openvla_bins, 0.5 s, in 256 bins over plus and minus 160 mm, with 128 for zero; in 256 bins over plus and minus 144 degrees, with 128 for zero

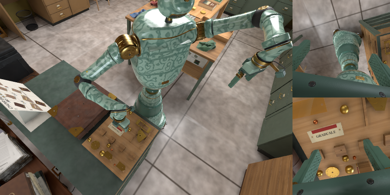R -157 174 882, -10 54 84, 78 56 -27, 79. L 458 -78 694, -8 55 83, -91 31 -29, 110. Base. Camera 1008, 8 -54 -84

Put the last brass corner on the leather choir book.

215 161 145 131 106 94 184 128 128 128 128 128 128 255 128 128 128
